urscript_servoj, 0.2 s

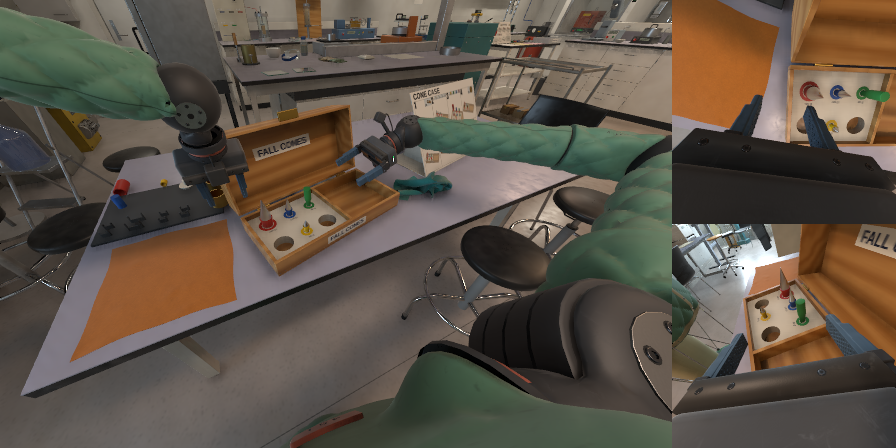R joints 107 85 -111 118 157 -56 -81, 607 -350 142, 3 93 -36, 100 -3 0, 110. L joints 129 25 -115 124 101 -66 92, 600 -29 173, 26 0 -97, 0 -100 0, 58. Torso joints 449. Base. Head -29 43. Camera 132 -45 464, 64 -35 -68, -48 -88 0
servoj([1.8719, 1.4799, -1.9403, 2.0547, 2.7360, -0.9799, -1.4117]) # right
rq_move(0) # right
servoj([2.2583, 0.4322, -2.0023, 2.1673, 1.7654, -1.1578, 1.6088]) # left
rq_move(120) # left
set_torso([0.449])
set_base([0.000, 0.000, 0.0000])
set_head([-0.5013, 0.7440])

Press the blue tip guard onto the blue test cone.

servoj([1.8709, 1.4797, -1.9409, 2.0536, 2.7366, -0.9804, -1.4134]) # right
servoj([2.2599, 0.5242, -2.0381, 2.1859, 1.7443, -1.1673, 1.5374]) # left
set_base([0.000, 0.000, -0.0002])
